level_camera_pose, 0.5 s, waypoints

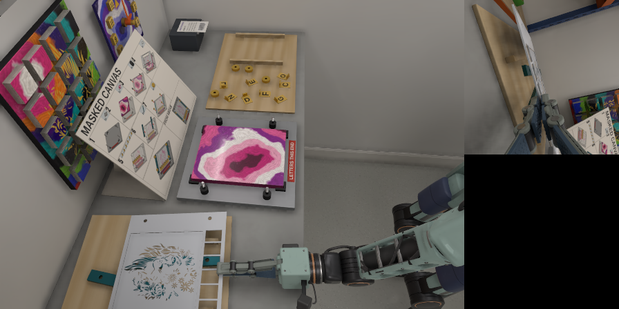R -60 750 263, -100 9 4, -9 -100 0, 3. Base. Camera 799, -5 78 62, 100 6 0
R485688316400509504491400500003 B500500500

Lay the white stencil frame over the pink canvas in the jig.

R485685316400509504491400500000
